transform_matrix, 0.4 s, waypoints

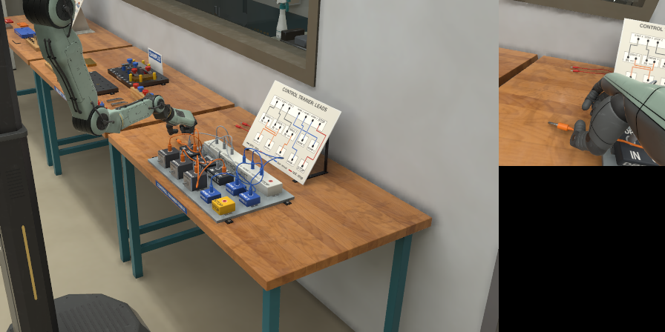R 634 317 67, 15 43 -89, 98 -18 8, 13, tips 22 34 129, 23 79 131, 8 53 90, -13 48 80. Base. Camera -389 -1844 1078, 48 76 -44, 85 -53 1
matrix: 0.121 0.980 0.155 0.634 0.883 -0.178 0.435 0.317 0.454 0.084 -0.887 0.067; gripper: 0.013; thumb: 0.022 0.034 0.129; index: 0.023 0.079 0.131; middle: 0.008 0.053 0.090; ring: -0.013 0.048 0.080
base: 0.000 0.000 0.000

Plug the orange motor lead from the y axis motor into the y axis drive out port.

matrix: 0.118 0.981 0.156 0.634 0.886 -0.175 0.430 0.317 0.449 0.087 -0.889 0.043; gripper: 0.015; thumb: 0.022 0.033 0.129
